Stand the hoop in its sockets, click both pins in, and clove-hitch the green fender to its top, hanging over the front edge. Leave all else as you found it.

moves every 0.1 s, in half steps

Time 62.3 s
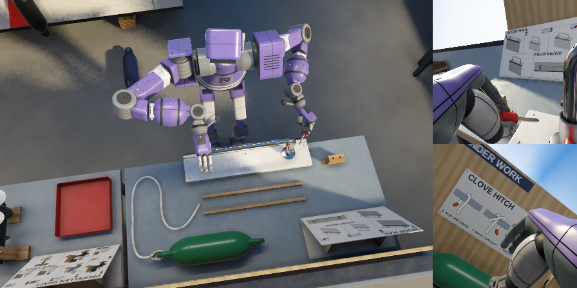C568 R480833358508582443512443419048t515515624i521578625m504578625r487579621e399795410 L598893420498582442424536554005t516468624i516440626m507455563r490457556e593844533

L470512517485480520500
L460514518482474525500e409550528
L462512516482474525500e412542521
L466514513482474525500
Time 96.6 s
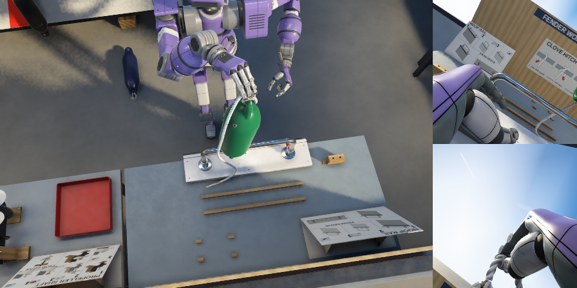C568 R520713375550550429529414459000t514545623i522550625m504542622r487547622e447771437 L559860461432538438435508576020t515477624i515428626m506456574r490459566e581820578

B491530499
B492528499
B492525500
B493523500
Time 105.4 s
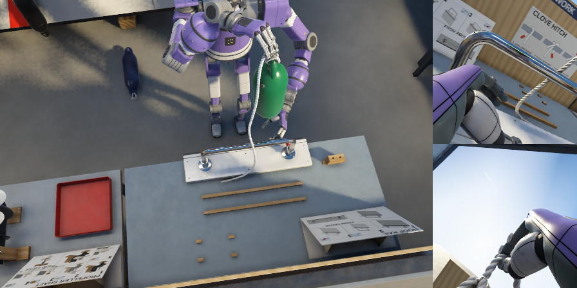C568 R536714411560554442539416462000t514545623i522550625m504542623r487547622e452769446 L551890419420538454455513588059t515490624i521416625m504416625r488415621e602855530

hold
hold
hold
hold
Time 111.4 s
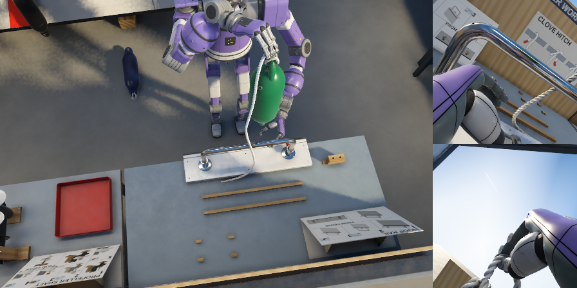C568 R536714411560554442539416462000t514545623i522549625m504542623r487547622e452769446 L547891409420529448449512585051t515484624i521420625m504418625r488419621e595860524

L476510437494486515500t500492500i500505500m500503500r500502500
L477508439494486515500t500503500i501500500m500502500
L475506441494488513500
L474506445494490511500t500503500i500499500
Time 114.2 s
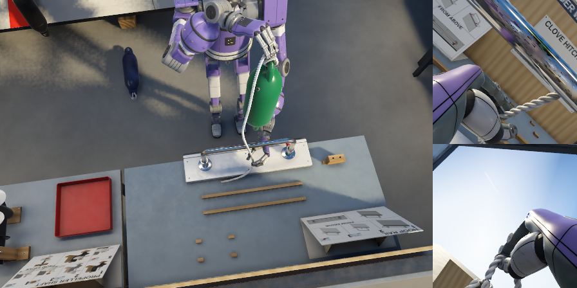C568 R536714411560554442539416462000t514545623i522549625m504542623r487547622e452769446 L530892382424514437437508577017t516471624i521439625m504440626r488439622e567863498

Lt499495500i500505500m500506500r500505500
Lt500495500i500505500m500506500r500505500
Lt500495500i500505500m500506500r500505500
Lt500495500i500506500m500506500r500505500
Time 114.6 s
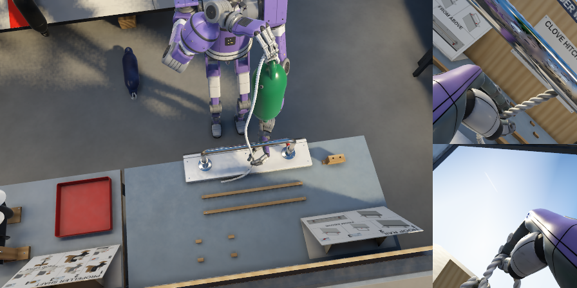C568 R536714411560554442539416462000t514545623i522549625m504542623r487547622e452769446 L530892382424514437437508577004t515465625i521445626m504447626r488445622e567863498

Lt500495500i500506500m500506500r500505500
Lt500495500i500506499m500506499r500505500
Lt500495500i500506499r500505500
Lt500494500r500505500
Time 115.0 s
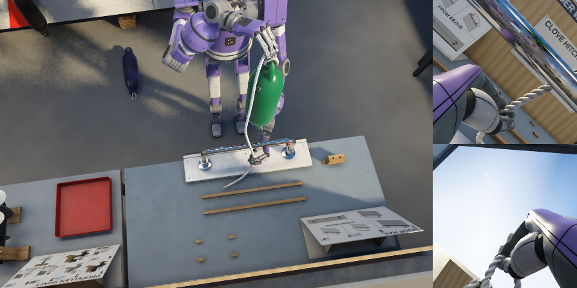C568 R536714411560554442539416462000t514545623i522549625m504542623r487547622e452769446 L530892382424514437437508577000t515461625i521450626m504453625r488450622e567863498

Lt500493500
Lt500494499i500503499
Lt502479491i499513495m500506497
Lt505460480i497524488m501510494
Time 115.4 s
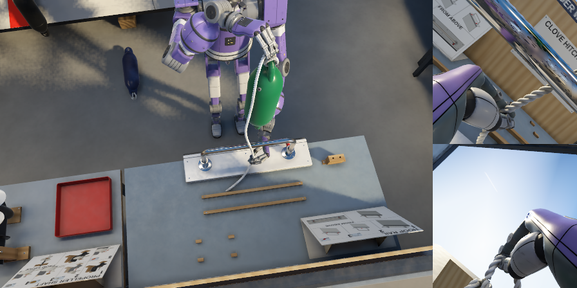C568 R536714411560554442539416462000t514545623i522549625m504542623r487547622e452769446 L530892382424514437437508577000t515459625i523452625m504454625r488452622e567863498

Lt507451471i495529484m502513492
Li495526485
Lt507457473m502510494
hold
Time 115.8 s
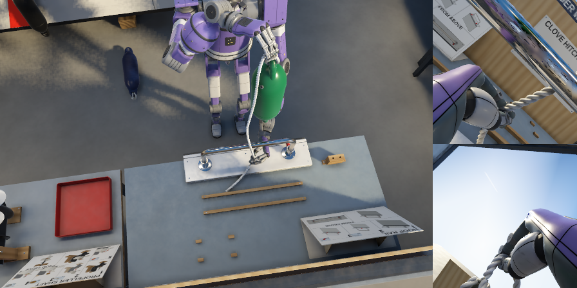C568 R536714411560554442539416462000t514545623i522549625m504542623r487547622e452769446 L530892382424514437437508577000t514454624i522450625m504456624r488452622e567863498

hold
hold
hold
hold
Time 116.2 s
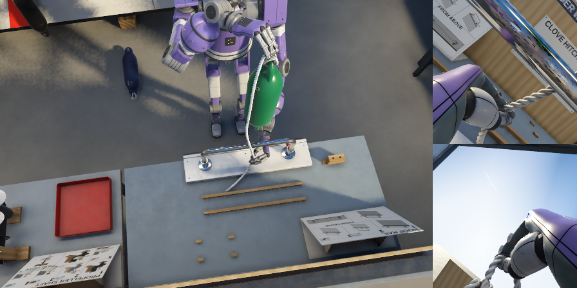C568 R536714411560554442539416462000t514545623i522549625m504542623r487547622e452769446 L530892382424514437437508577000t514454624i522450625m504456624r488452622e567863498

hold
hold
hold
hold
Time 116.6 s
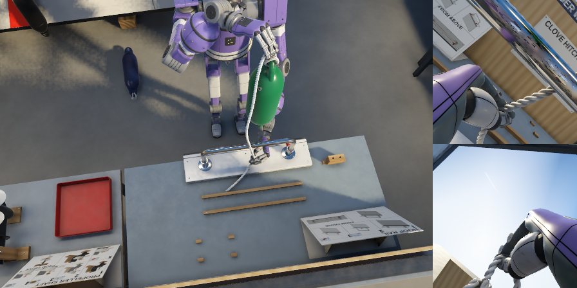C568 R536714411560554442539416462000t514545623i522549625m504542623r487547622e452769446 L530892382424514437437508577000t514454624i522450625m504456624r488452622e567863498

hold
hold
hold
hold
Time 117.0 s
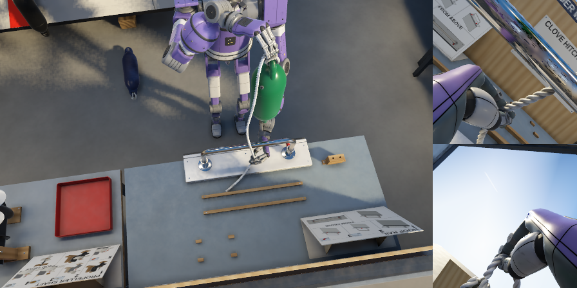C568 R536714411560554442539416462000t514545623i522549625m504542623r487547622e452769446 L530892382424514437437508577000t514454624i522450625m504456624r488452622e567863498

hold
hold
hold
hold
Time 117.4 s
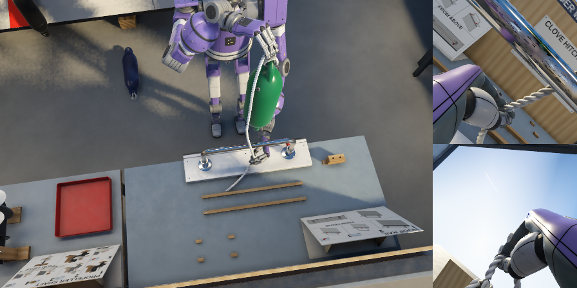C568 R536714411560554442539416462000t514545623i522549625m504542623r487547622e452769446 L530892382424514437437508577000t514454624i522450625m504456624r488452622e567863498

hold
hold
hold
hold
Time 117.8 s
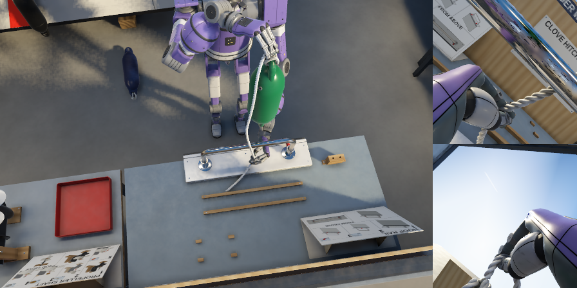C568 R536714411560554442539416462000t514545623i522549625m504542623r487547622e452769446 L530892382424514437437508577000t514454624i522450625m504456624r488452622e567863498

hold
hold
hold
hold
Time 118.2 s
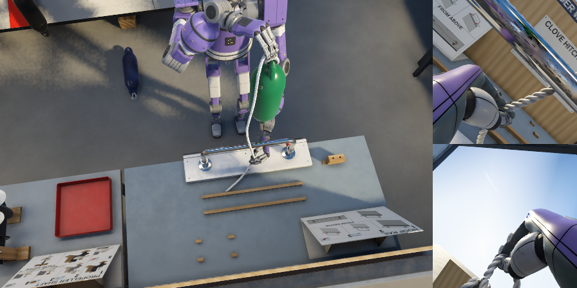C568 R536714411560554442539416462000t514545623i522549625m504542623r487547622e452769446 L530892382424514437437508577000t514454624i522450625m504456624r488452622e567863498

hold
hold
hold
hold
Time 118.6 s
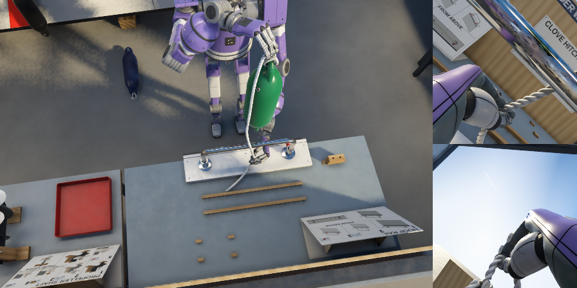C568 R536714411560554442539416462000t514545623i522549625m504542623r487547622e452769446 L530892382424514437437508577000t514454624i522450625m504456624r488452622e567863498

hold
hold
hold
hold
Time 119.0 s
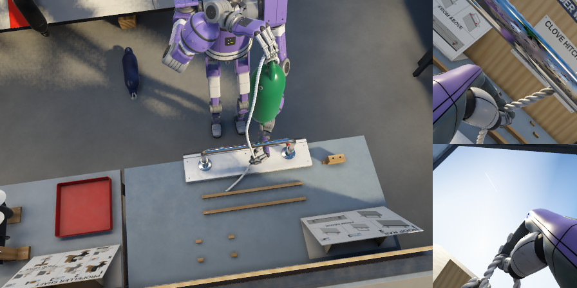C568 R536714411560554442539416462000t514545623i522549625m504542623r487547622e452769446 L530892382424514437437508577000t514454624i522450625m504456624r488452622e567863498

hold
hold
hold
hold
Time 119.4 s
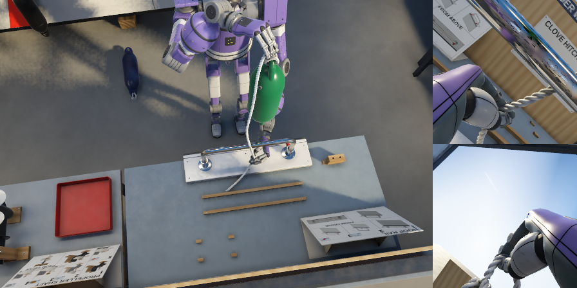C568 R536714411560554442539416462000t514545623i522549625m504542623r487547622e452769446 L530892382424514437437508577000t514454624i522450625m504456624r488452622e567863498

hold
hold
hold
hold
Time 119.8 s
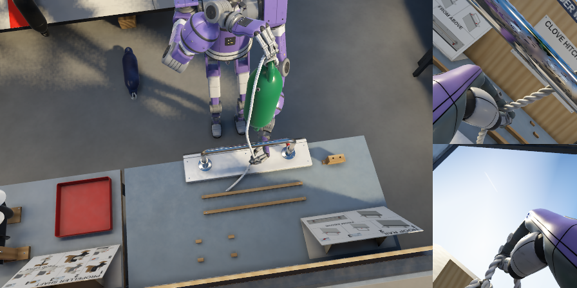C568 R536714411560554442539416462000t514545623i522549625m504542623r487547622e452769446 L530892382424514437437508577000t514454624i522450625m504456624r488452622e567863498

hold
hold
hold
hold
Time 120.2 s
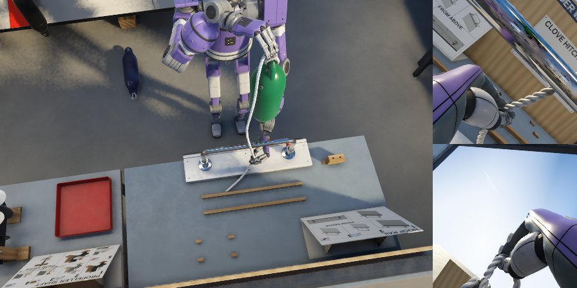C568 R536714411560554442539416462000t514545623i522549625m504542623r487547622e452769446 L530892382424514437437508577000t514454624i522450625m504456624r488452622e567863498

hold
hold
hold
hold
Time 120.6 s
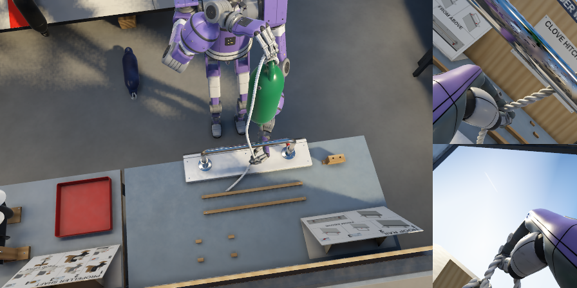C568 R536714411560554442539416462000t514545623i522549625m504542623r487547622e452769446 L530892382424514437437508577000t514454624i522450625m504456624r488452622e567863498

hold
hold
hold
hold
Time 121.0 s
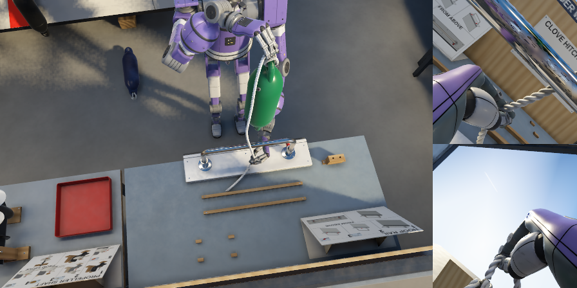C568 R536714411560554442539416462000t514545623i522549625m504542623r487547622e452769446 L530892382424514437437508577000t514454624i522450625m504456624r488452622e567863498

hold
hold
hold
hold
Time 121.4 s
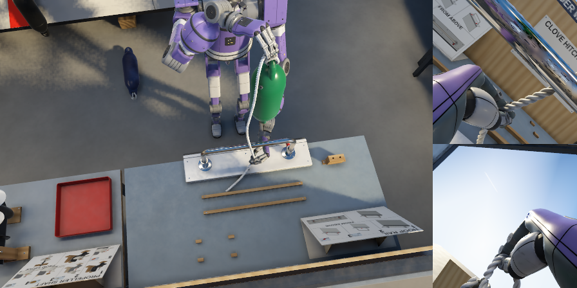C568 R536714411560554442539416462000t514545623i522549625m504542623r487547622e452769446 L530892382424514437437508577000t514454624i522450625m504456624r488452622e567863498

hold
hold
hold
hold
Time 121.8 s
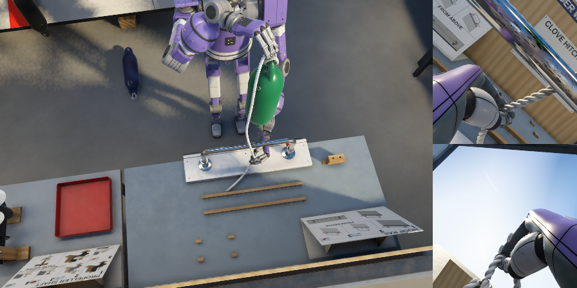C568 R536714411560554442539416462000t514545623i522549625m504542623r487547622e452769446 L530892382424514437437508577000t514454624i522450625m504456624r488452622e567863498

hold
hold
hold
hold
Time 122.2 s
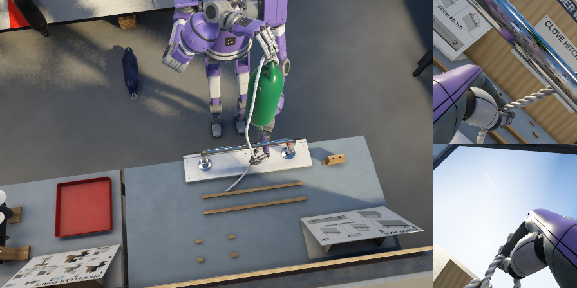C568 R536714411560554442539416462000t514545623i522549625m504542623r487547622e452769446 L530892382424514437437508577000t514454624i522450625m504456624r488452622e567863498

hold
hold
hold
hold
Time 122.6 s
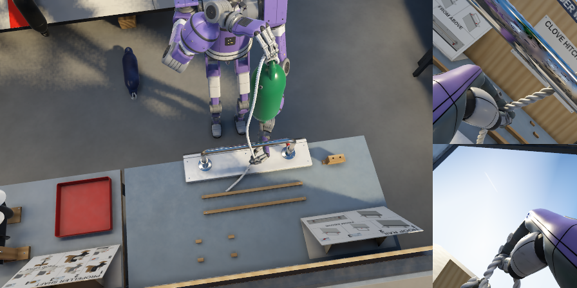C568 R536714411560554442539416462000t514545623i522549625m504542623r487547622e452769446 L530892382424514437437508577000t514454624i522450625m504456624r488452622e567863498

R485502520503490504500
R470508539503482506500 L503498508
R461512546505478505500 L518494540497504496500
R464514546505476503500 L537490573495506495500
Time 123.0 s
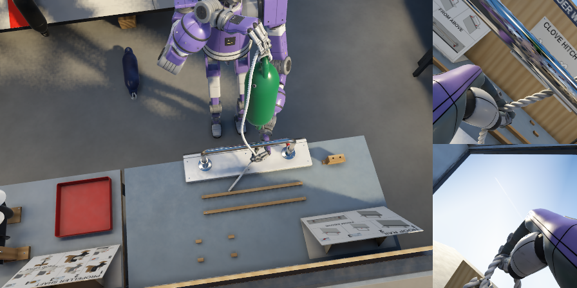C568 R530717418565557450545418465000t514545623i522549625m504542623r487547622e448771446 L533891387423515438439510578000t514454624i522450625m504456624r488452622e569864502

R479522548505476505500 L547486582493506495500
R489530546505476507500 L546486574493506497500
R496542543505476507500 L547486558493508497500
R504550540505476507500 L552488549493508495500
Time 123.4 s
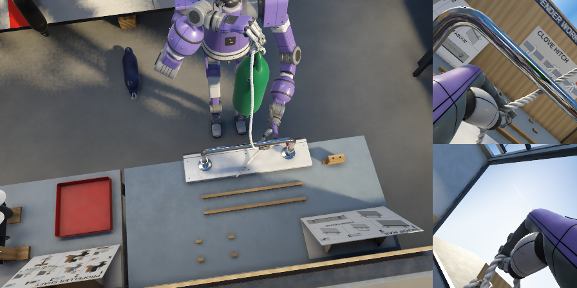C568 R528723427570560462553420471000t514545623i522549625m504542623r487547622e443777445 L541889401421515440442515580000t514454624i522450626m504456624r488452622e583865516

R512556539505476509500 L555486542493508495500
R514560536505478509500 L557488542495508495500
R513566530505480507500 L561486543495508495500
R510570525503482508500 L564484547493508495500
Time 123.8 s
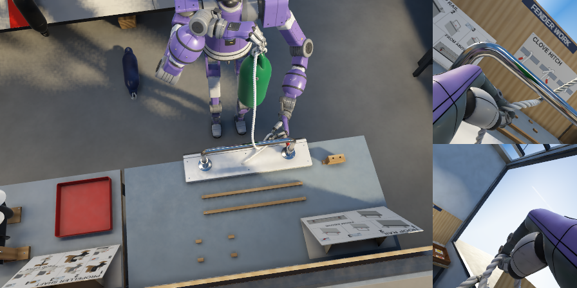C568 R532739435572566476562425479000t514545623i522549625m504542623r487547622e442787444 L555886411419516444447521583000t514454624i522450626m504456624r488452622e597858523

R509576517503484508500 L569484552493508495500
R508580513503486508500 L573480554491510491500
R505582507503490506500 L563462545488512488500
R503582504503492506500 L552442537485514482500
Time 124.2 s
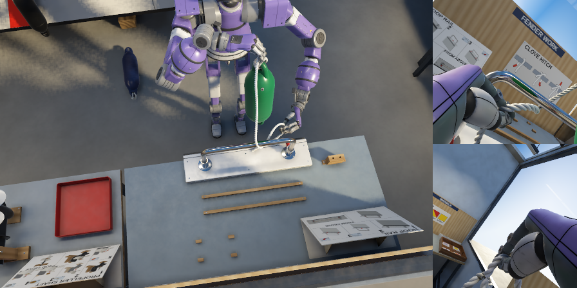C568 R533757438570569483567428484000t514545623i522549625m504542623r487547622e440800444 L569880421416519449455530584000t514454624i522450625m504456624r488453622e610847529

R500568502503494504500 L534440525485514482500
R500554502503494504500 L522444515487512484500
R500542502 L516450510488512486500
R500542502501496504500 L515450508488510486500
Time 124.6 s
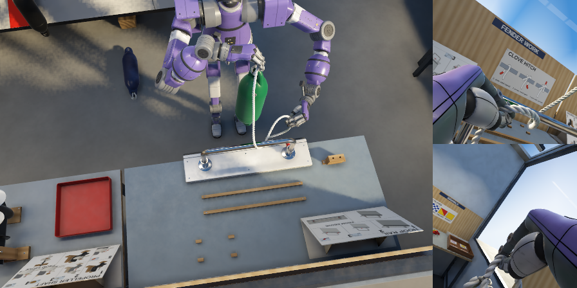C568 R533769438570570486569429486000t514545623i522549625m504542623r487547622e438810446 L574869425415525454468543584000t514454624i522450626m504456624r488453622e618837530

R500542502501496504500 L513450508488510488500
R500544502501496504500 L513448508488510488500
R500542502500496502500 L513450506488510486500
R502544500502496502500 L511446506488512486500
